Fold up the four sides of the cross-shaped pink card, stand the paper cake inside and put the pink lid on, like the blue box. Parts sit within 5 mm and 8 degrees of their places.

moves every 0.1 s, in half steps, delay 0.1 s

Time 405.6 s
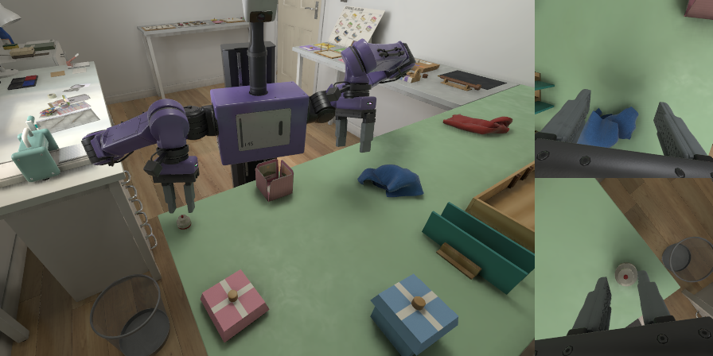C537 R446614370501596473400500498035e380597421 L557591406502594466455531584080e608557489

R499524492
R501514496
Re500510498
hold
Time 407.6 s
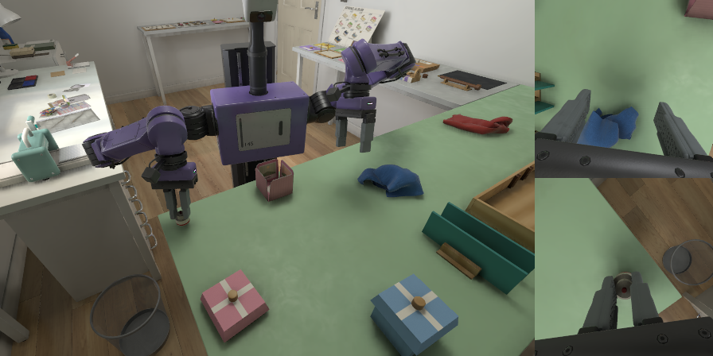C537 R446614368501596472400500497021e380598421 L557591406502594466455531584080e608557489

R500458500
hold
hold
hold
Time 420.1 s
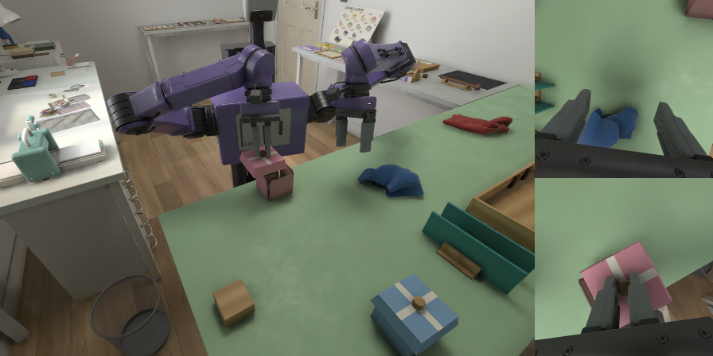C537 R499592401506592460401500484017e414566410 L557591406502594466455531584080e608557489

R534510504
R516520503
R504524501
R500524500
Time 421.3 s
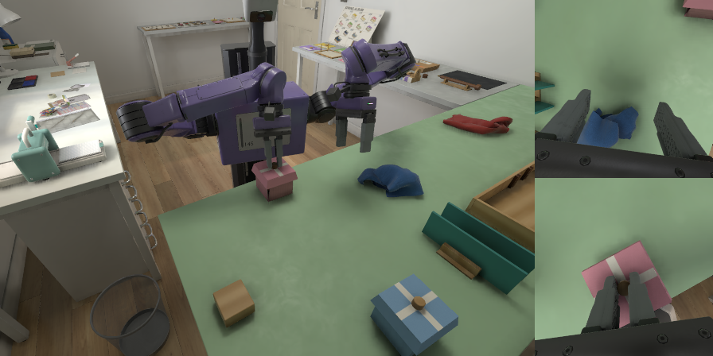C537 R505602402507591460401500484017e421569406 L557591406502594466455531584080e608557489

R500502500
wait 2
R500500500500500500506
R500498500500500500515
hold
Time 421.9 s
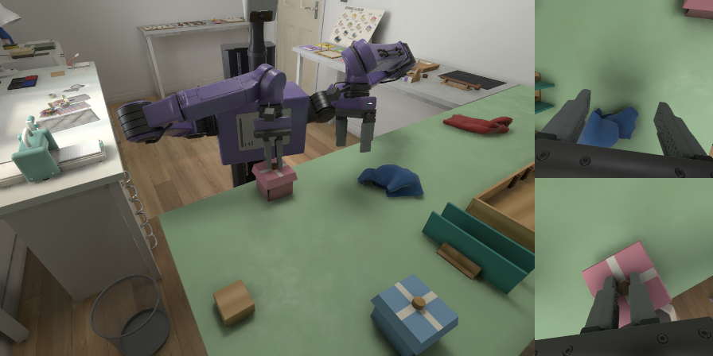C537 R504603403507591460401500484023e421570406 L557591406502594466455531584080e608557489

R500494500
R499484506
R498468514500500500506e503482509
R495446526e503466519
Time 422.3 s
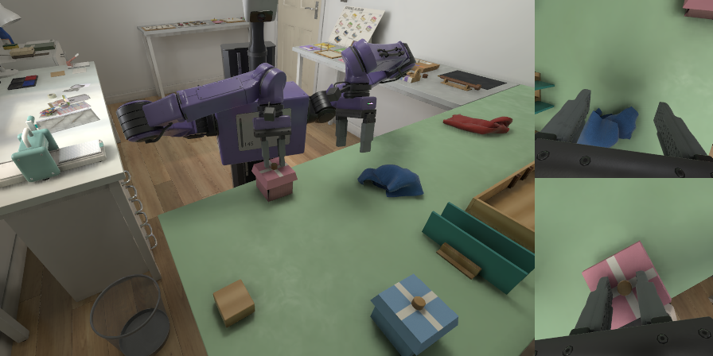C537 R504602403507591460401500484032e421569406 L557591406502594466455531584080e608557489

R494428533500500500528e503454527
R493414537e502442537
R493410537500500500515e503440543
R494420533e501448539
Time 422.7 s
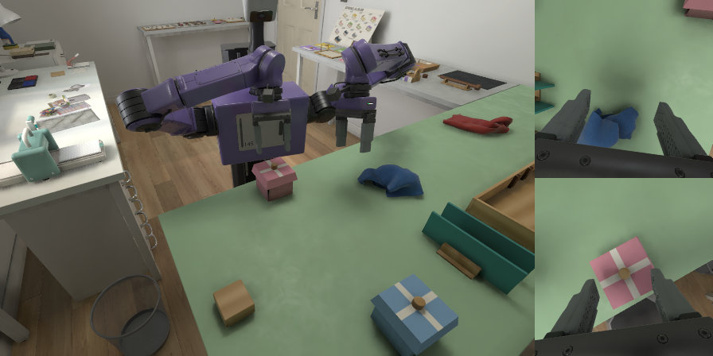C537 R504591407507591460401500484066e421562410 L557591406502594466455531584080e608557489

R495438526
R497462516
hold
hold
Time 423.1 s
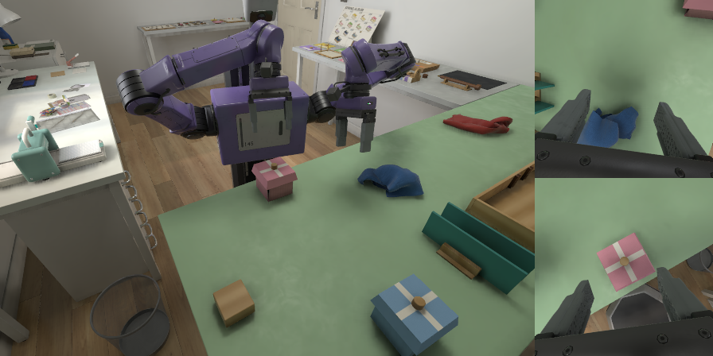C537 R503579412507591460401500484080e421555416 L557591406502594466455531584080e608557489

hold
hold
hold
hold
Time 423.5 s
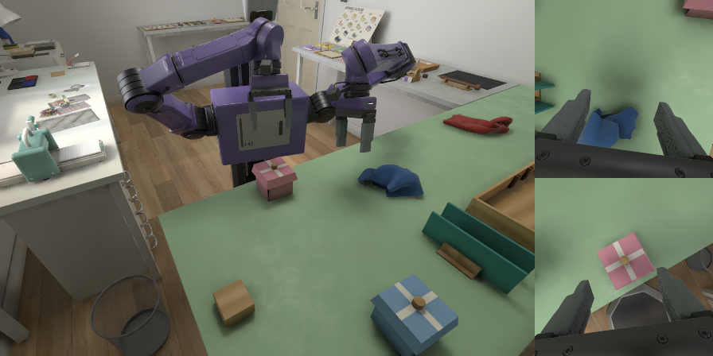C537 R503579413507591460401500484080e421554416 L557591406502594466455531584080e608557489

hold
hold
hold
hold
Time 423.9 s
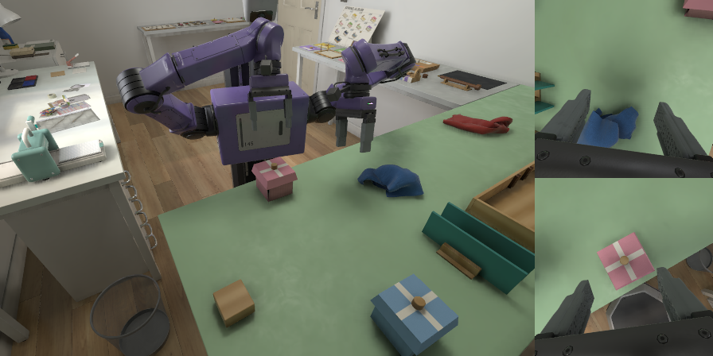C537 R503579413507591460401500484080e421554416 L557591406502594466455531584080e608557489

done
